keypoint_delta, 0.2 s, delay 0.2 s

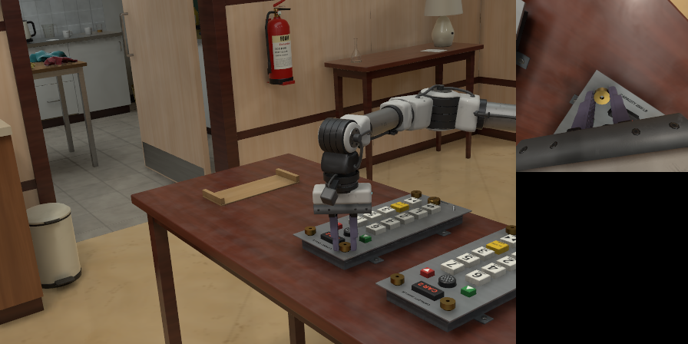R 132 536 1168, 1 100 0, -99 1 17, 24. Base. Camera 585, -2 30 95, 100 8 0

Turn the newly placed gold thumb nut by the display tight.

R500500500516500505485500496
